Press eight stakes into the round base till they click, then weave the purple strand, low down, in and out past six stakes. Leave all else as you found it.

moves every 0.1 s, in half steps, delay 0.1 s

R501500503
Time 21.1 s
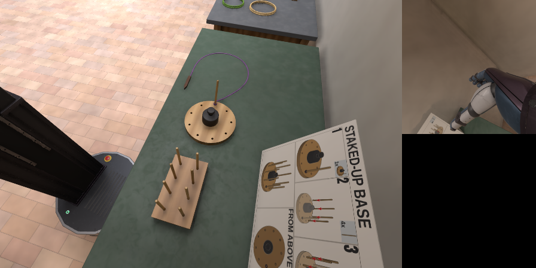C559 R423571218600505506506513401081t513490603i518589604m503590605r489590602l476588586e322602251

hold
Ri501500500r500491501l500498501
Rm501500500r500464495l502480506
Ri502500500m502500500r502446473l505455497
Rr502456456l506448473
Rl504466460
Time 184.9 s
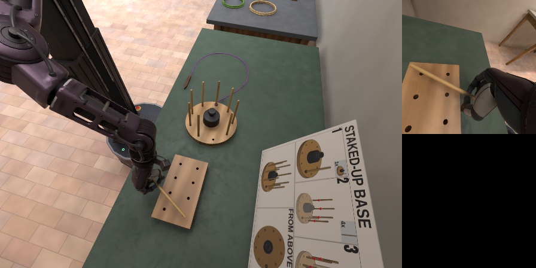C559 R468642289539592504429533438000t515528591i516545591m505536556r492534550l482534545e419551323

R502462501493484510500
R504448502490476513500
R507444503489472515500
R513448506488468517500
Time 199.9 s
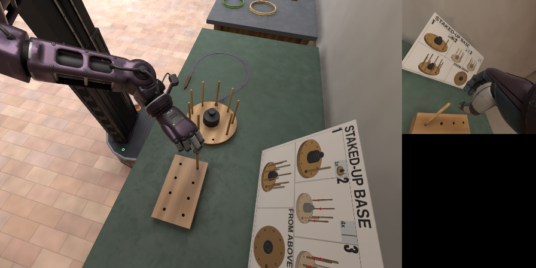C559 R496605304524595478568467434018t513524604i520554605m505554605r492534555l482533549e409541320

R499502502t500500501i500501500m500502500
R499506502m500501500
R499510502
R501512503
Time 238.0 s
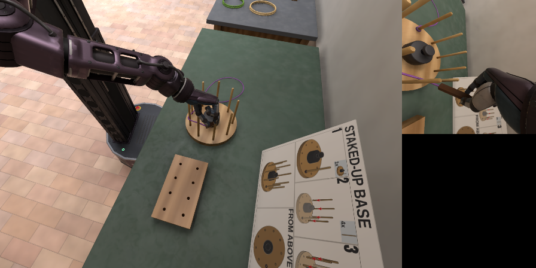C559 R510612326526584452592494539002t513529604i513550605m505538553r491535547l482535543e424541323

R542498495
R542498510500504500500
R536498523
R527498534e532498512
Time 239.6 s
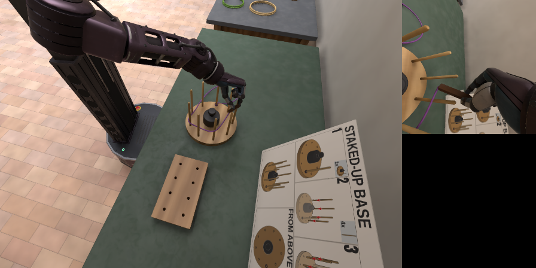C559 R531612343527584452591494541002t513529604i513550605m505538553r491535547l482535543e446542333

R540496505
R526498505500498500500
hold
hold
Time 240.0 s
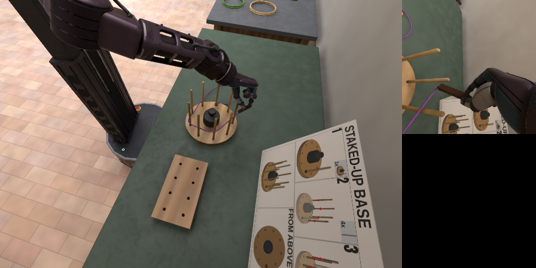C559 R538612344528584453590494543002t513529604i513550605m505538553r491535547l482535543e450542336

hold
hold
hold
R497498503
hold
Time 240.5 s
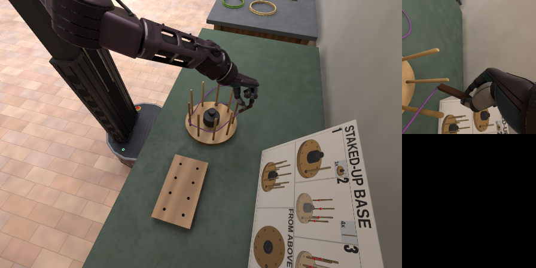C559 R538612344528584453590494543002t513529604i513550605m505538553r491535547l482535543e450542336

hold
hold
R501498513502502501500
R504498530504504502500e515494511
R509500552505506502500
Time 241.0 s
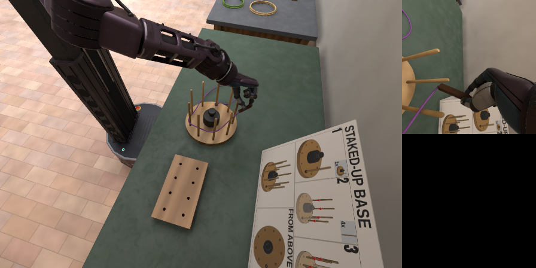C559 R538612344528584453590494542002t513529604i513550605m505538553r491535547l482535543e450542336

R516502568506508505500
R516504577510510507500
R516502577510510507500
R511506577510510507500
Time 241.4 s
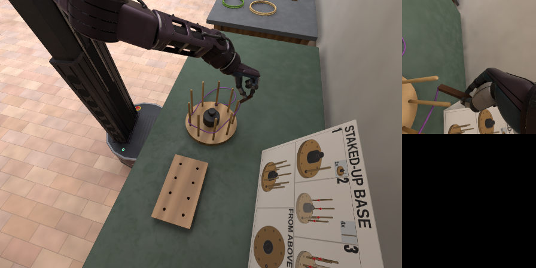C559 R541613358522588457593495536002t513529604i513550605m505538553r491535547l482535543e458543343

R507510578510512507500e537508540
R497516580511512505500e533508539
R491520579511512505500e523514532
R482528580513514506500e519524530
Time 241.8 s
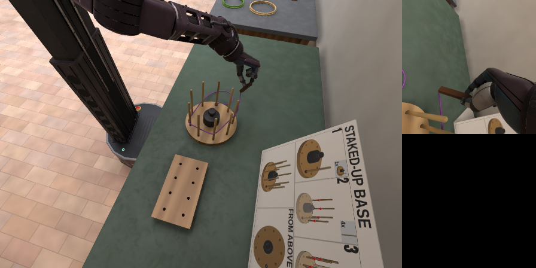C559 R542616374515591462596496528002t513529604i513550605m505538553r491535547l482535543e464545350

R477532577513514506500e516530529
R475532576512514503500e517526531
R473534576512512503500
R475534576514514504500
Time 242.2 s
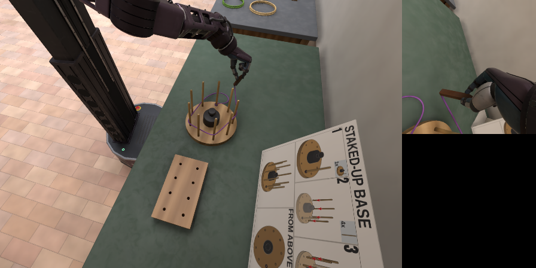C559 R538621387509594468598497519002t513529604i513550605m505538553r491535547l482535543e467549355

R475534576515514505500
R476532573515508505500
R478530569516502503500
R481528568519500502500
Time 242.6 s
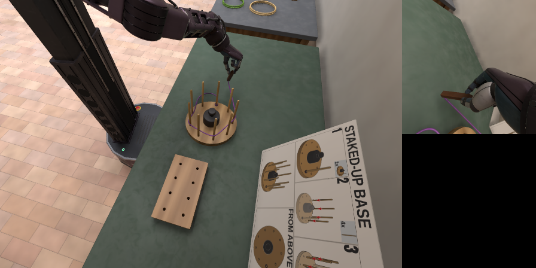C559 R532629404503598478599499511002t513529604i513550605m505538553r491535547l482535543e470557364

R482526569519500502500e504524526
R482528571521500503500e505524528
R482528571521500503500
R483530567522500501500
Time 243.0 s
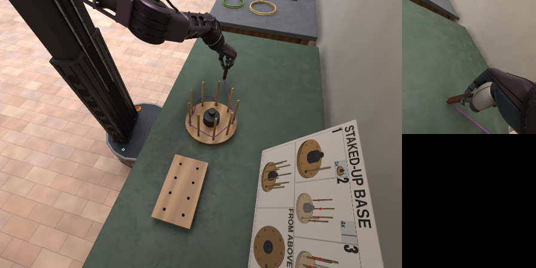C559 R529635418501600492599500511002t513529604i513550605m505538553r491535547l482535543e470563369

R486530562522500501500
R488532560522500501500
R491534559521500503500
R492536558521500503500
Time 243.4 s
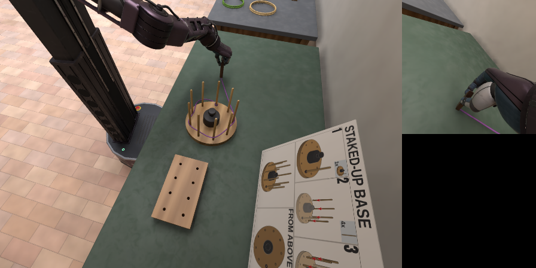C559 R526641430500600505599499510002t513529604i513550605m505538553r491535547l482535543e469568373

R493536554522500501500e494530532
R492530551520500500500e492528532
R492526551517500501500e492526532
R493518545511500500500e494522532
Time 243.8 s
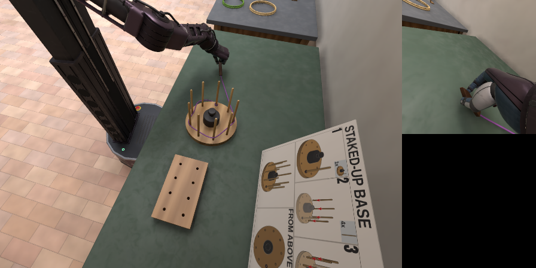C559 R525649442498598520599499510002t514529604i513550605m505538553r491535547l482535543e468576382

R495514541
R495510540
R495510540500500500500
R495508540
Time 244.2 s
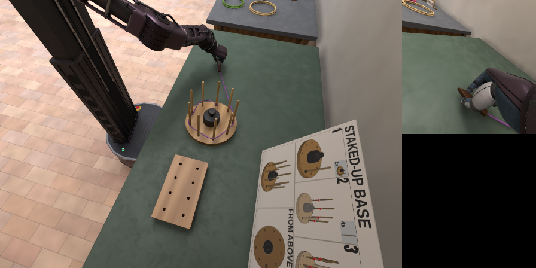C559 R524651451498597524599499510002t514529604i513550605m505538553r491535547l482535543e467579389

R496506538t501522491i504478489r500501499
R495504535
R496504529
R496502518
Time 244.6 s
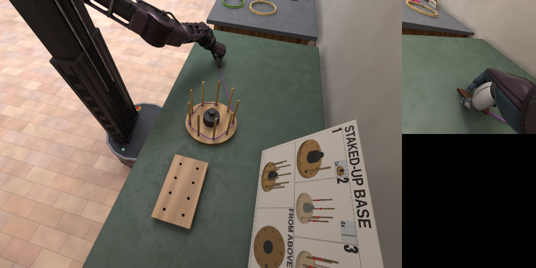C559 R523653458498597524599499511002t512529604i514549605m505538553r491536547l482535543e467580395

hold
Rt505522491
hold
hold
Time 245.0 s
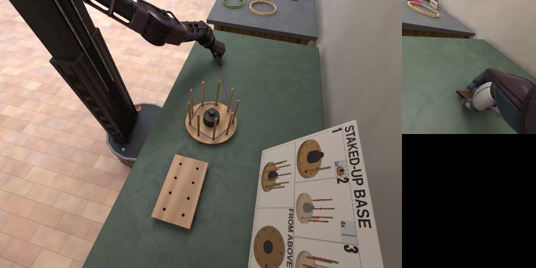C559 R523653459498597524599499510002t511529604i515549605m505538553r491536547l482535543e467581396

hold
Rt504517494i501484493
Rt501506498i500494498
Rt500499500i501501500
Rt500497500i501503500
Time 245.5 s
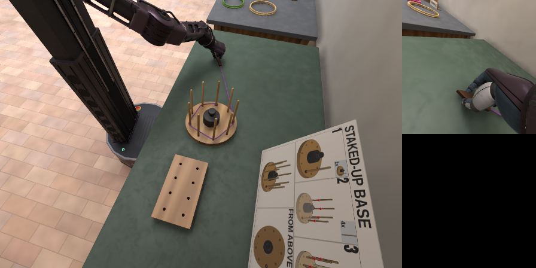C559 R523653459498597524599499510004t511528604i514550605m505538553r491536547l482535543e467581396

Rt500495500i501505500
Rt501492500i500508500m500499504r500500503l500498502
Ri499506500m500499506r500499503l500499502
Rt501496500m500499506r500498506l500499504
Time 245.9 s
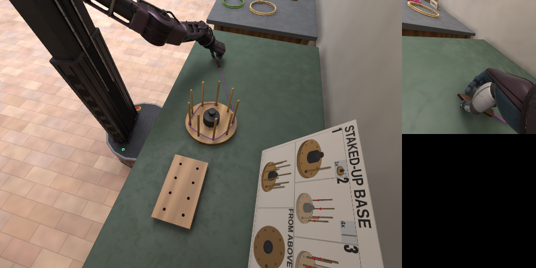C559 R523653459498597524599499510012t511522604i514557605m505537555r491536548l482534544e467581396

R499498502t501495500i499505500m500500505r500499503l500499502
R499486502t501494500i499507500m500500504l501498503
R497470501r500500502l501499503
R495450498t500490500i499510500l501500503e518472471
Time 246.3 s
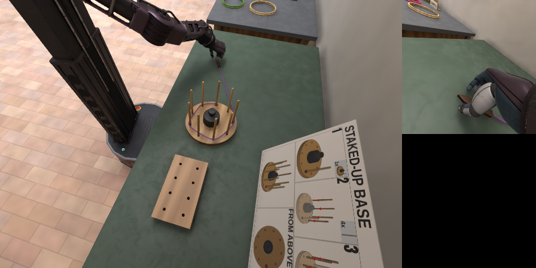C559 R523651459498597524599499510022t512516604i513563605m505536561r492534552l482533547e467580396

R488432497l500500502
R476418489i500506500r500500502
R463410484
R457408479e510458439
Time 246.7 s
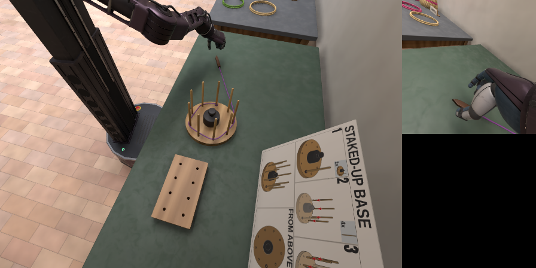C559 R520637458499597524599499510034t512507604i512572605m505536562r492534555l482533550e470574388

R456414480e508456447
R465436485
R477458492
R488480497
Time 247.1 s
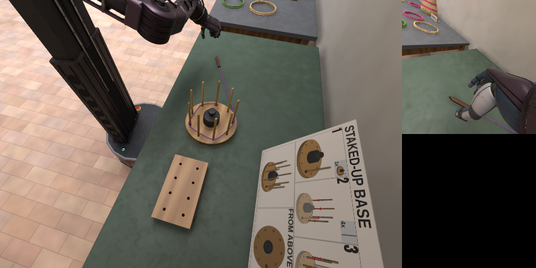C559 R513622454499597524599499510035t512507604i513572605m505536562r492534555l482532550e471567377

hold
hold
hold
hold
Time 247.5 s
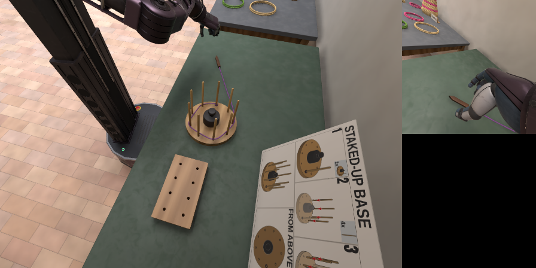C559 R512620453498597524599499510035t512507604i513572605m505536562r492534555l482532550e472566376

hold
hold
hold
hold
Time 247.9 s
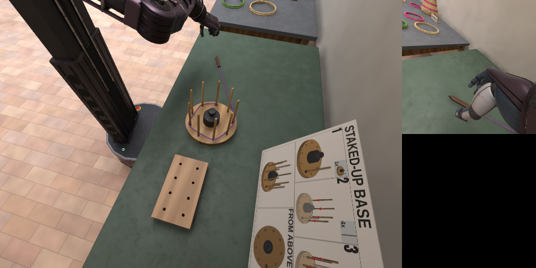C559 R512620453498597524599499510035t512507604i513572605m505536562r492534555l482532550e472566376

hold
hold
hold
hold
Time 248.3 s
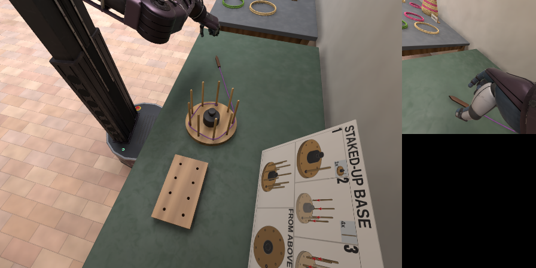C559 R512620453498597524599499510035t512507604i513572605m505536562r492534555l482532550e472566376

done
